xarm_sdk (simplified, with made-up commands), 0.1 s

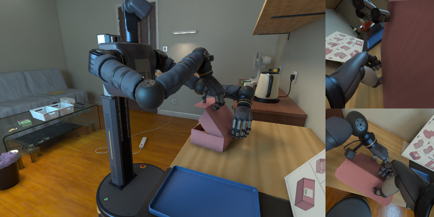R 483 30 935, -27 21 -94, 96 -2 -28, 44, tips 14 17 124, 21 76 125, 4 76 125, -12 77 121, -28 79 109. L 603 38 799, -3 -21 -98, -9 97 -20, 27, tips 15 -26 124, 21 -68 125, 4 -68 125, -12 -69 121, -28 -71 109. Base. Camera 683 -730 1154, -50 81 -31, 86 52 -1
right.set_servo_cartesian([483.0, 29.8, 934.6, -163.3, -11.2, 85.4])
right.set_gripper_position(387)
right.move_thumb(14.4, 17.3, 124.4)
right.move_index(21.3, 75.8, 125.4)
right.move_middle(3.9, 76.2, 125.4)
right.move_ring(-12.4, 76.5, 121.4)
right.move_little(-27.7, 79.1, 108.7)
left.set_servo_cartesian([602.6, 38.4, 799.3, -168.3, -3.0, -175.2])
left.set_gripper_position(241)
left.move_thumb(14.5, -25.9, 124.1)
left.move_index(21.1, -68.3, 125.4)
left.move_middle(4.3, -68.0, 125.2)
left.move_ring(-12.1, -69.3, 121.1)
left.move_little(-27.7, -71.3, 109.3)
base.move(0.0, 0.0, 0.0)

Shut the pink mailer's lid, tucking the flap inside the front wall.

right.set_servo_cartesian([475.0, 35.4, 925.8, -175.8, -11.6, 83.9])
right.set_gripper_position(380)
right.move_thumb(14.1, 17.7, 124.4)
right.move_index(21.9, 75.9, 125.3)
right.move_middle(4.1, 76.4, 125.7)
right.move_little(-27.8, 79.1, 108.7)
left.set_servo_cartesian([601.2, 37.9, 800.2, -167.9, -3.2, -178.2])
left.set_gripper_position(245)
left.move_thumb(14.6, -25.7, 124.1)
left.move_index(20.9, -68.8, 125.9)
left.move_middle(4.1, -68.8, 125.3)
left.move_little(-28.3, -71.5, 109.2)
